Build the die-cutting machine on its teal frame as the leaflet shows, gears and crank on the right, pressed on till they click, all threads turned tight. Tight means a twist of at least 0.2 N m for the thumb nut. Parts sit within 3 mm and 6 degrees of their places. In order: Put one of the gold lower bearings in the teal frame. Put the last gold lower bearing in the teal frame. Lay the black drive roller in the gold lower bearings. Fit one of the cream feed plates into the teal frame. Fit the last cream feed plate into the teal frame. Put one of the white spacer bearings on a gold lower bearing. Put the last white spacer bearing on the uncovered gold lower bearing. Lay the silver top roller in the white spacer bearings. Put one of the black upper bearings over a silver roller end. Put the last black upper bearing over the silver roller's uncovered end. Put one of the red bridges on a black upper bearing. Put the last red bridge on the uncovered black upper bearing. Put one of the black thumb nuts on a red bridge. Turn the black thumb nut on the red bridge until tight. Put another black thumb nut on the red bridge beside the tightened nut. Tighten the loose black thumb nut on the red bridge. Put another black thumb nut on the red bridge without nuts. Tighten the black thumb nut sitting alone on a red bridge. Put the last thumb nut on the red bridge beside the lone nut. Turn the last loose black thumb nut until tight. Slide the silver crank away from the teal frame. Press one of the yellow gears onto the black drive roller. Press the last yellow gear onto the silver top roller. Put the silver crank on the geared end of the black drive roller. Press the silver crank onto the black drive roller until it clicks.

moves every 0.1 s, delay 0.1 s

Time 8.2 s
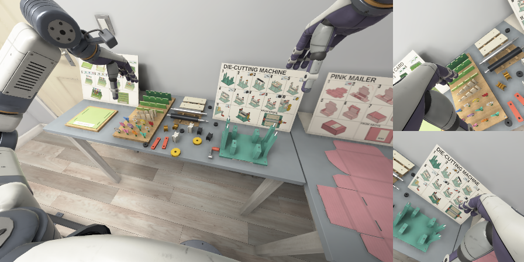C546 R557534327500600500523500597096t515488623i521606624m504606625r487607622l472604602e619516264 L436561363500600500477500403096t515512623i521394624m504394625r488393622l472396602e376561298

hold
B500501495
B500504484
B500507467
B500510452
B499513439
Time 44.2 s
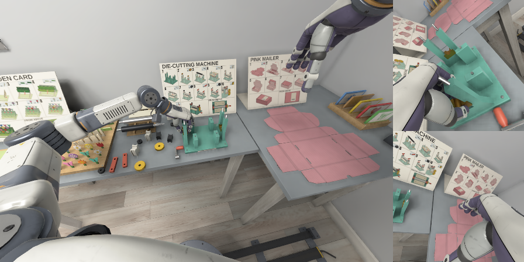C546 R557534327500600500523500597096t515488623i521606624m504606625r487607622l472604602e619516264 L486614360507600501403507478016t515470625i522440627m504439626r488429622l472431609e391574311

hold
Lt501490497i499506498m500504498r500497500l500497500
L500501500t499500500i500501500m500501500r500501500l501500500
L500502500t500502500i500498500m500498500r500498500l500498500
Lt500504500i500496500m500496500r500497500l500497500
Lt501509499i500486498m500489499r500490500l500490500
Li500486498m500489499r500491500
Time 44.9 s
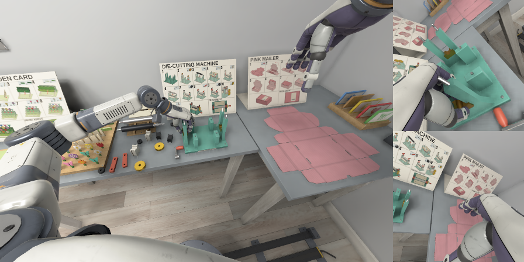C546 R557534327500600500523500597096t515488623i521606624m504606625r487607622l472604602e618516264 L486614360507600501403507478021t514473625i522438627m504437626r488426622l472429609e391574311

Lt500504500i499491499r500496500l500498500
Li499498500
L499501500t500499500r499501500l500503500
L499500500i500501500r499501500
L499493500
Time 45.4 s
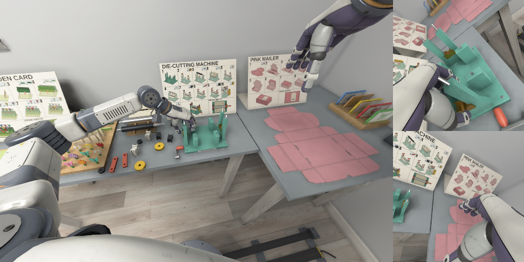C546 R557534327500600500523500597096t515488623i521606624m504606625r487607622l472604602e618516264 L486614360507600501403507478039t515480624i521426625m504426625r488419622l472424610e391574311

L500480500r500501499
L500464501r500503500
L500450500r500505500
L499453500500499500500r500505500
L498468500500498501500
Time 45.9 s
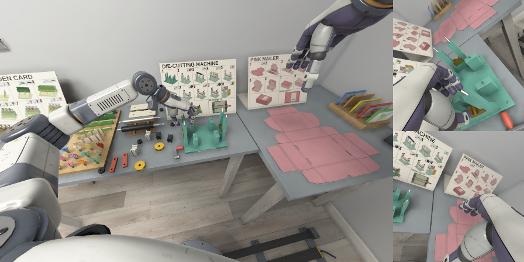C546 R557534327500600500523500597096t515488623i521606624m504606625r487607622l472604602e619516264 L486599360508600501403508478039t515480624i521426625m504426625r487424622l472424610e392570313

L489482503500493501500
L477483507500485502500
L464485510501476503500
L456492511501470504500
L451500512501467504500e473487474
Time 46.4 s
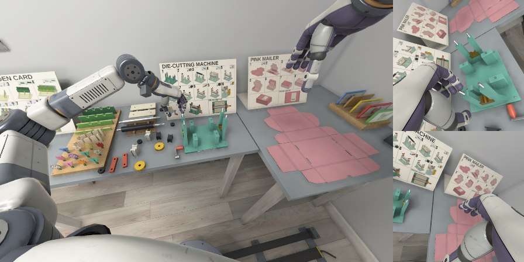C546 R557534327500600500523500597096t515488623i521606624m504606625r487607622l472604602e619516264 L475589363504600503411504455039t515480624i521426625m504426625r487426621l472424610e387564310

L450503514500466504500
L451503514500466504500
L451502514501466505500
L450502514501466505500
L450502514501466505500
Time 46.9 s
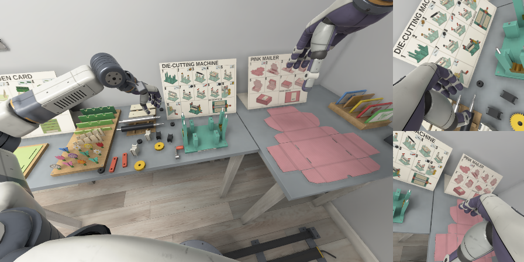C546 R557533327500600500523500597096t515488623i521606624m504606625r487607622l472604602e618515264 L450590370495600503452500413039t515480624i521426625m504426625r487426621l472424610e376559299

L450506514500466505500
L450512515500466505500
L456527513500470505500
L467546510501477504500
L478555506500485503500e500509498
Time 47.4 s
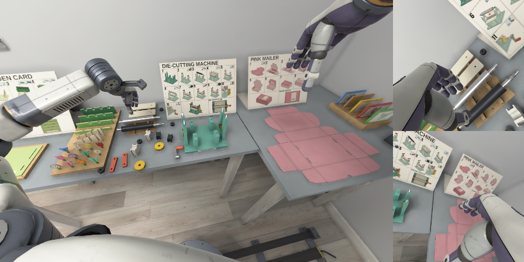C546 R557533327500600500523500597096t515488623i521606624m504606625r487607622l472604602e618515264 L425597377486599498506499400039t515480624i521426625m504426625r487426621l472424610e374559295

L486549504500491502500e500506499
L493536502500495501500e501507500
L497525501501497500500e501507500
L498514500
hold
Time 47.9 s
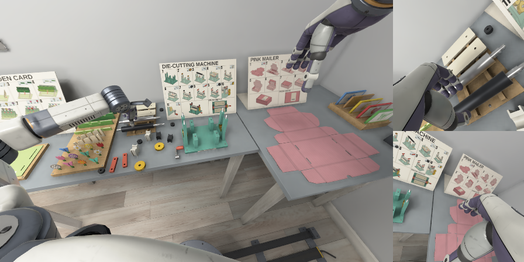C546 R557534327500600500523500597096t515488623i521606624m504606625r487607622l472604602e618516264 L420617379485599497519500402039t515480624i521426625m504426625r487426621l472424610e374564295

hold
hold
L504508501
L507517502
L508522502499499501500
L505521502
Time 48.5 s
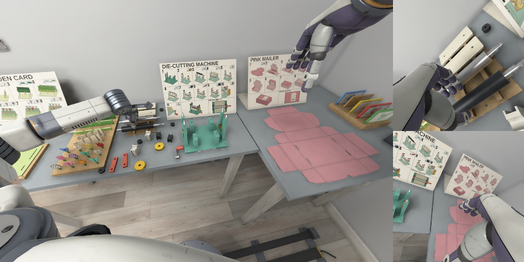C546 R557534327500600500523500597096t515488623i521606624m504606625r487607622l472604602e619516264 L421621379485599497519500402039t515480624i521426625m504426625r487426621l472424610e375565296

L504516501
L501512500
L500506500
hold
hold
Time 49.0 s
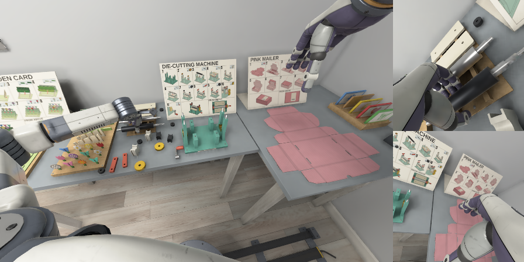C546 R557534327500600500523500597096t515488623i521606624m504606625r487607622l472604602e619516264 L422628379484599497520500402039t515480624i521426625m504426625r487426621l472424610e377568297

hold
Lt500496500i500505500m500505500r500505500l500504500
hold
Lt500496500i500505500m500505500r500505500l500504500
Lt500496500i500499500m500499500r501500500l500504500
Lt500496500i500499500m500499500r500499500l500505500
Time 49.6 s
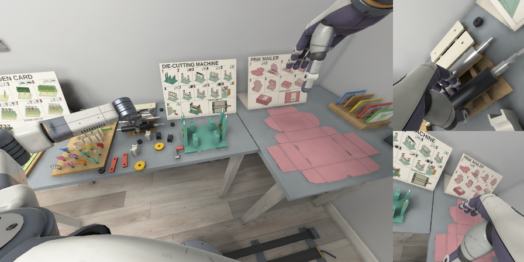C546 R557534327500600500523500597096t515488623i521606624m504606625r487607622l472604602e619516264 L422628379484599497520500402031t515476624i521431625m504430625r487430622l472429610e377568297

Lt500496500l500505500
Lt500496500l500506500
Lt500496500l500506500
Lt500500499i500501500l500501500
Lt501484495i500510498m500505499r500502499l500496500
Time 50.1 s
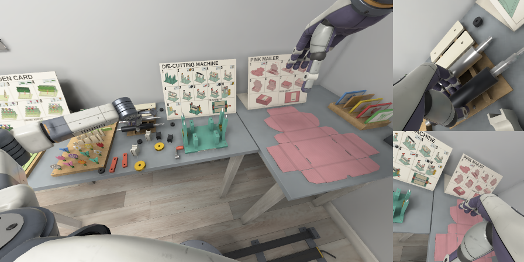C546 R557534327500600500523500597096t515488623i521606624m504606625r487607622l472604602e619516264 L423628379484599497520500402027t515471625i521429625m504429625r487429622l472438610e377568297

Lt504467486i499519495m501510497r501505499
Lt506458478i499524492m501514495r501506499
hold
Lt506459478i499524491m500514495r500506499l500501500
hold
Lr500507498
L500493501
L500481501
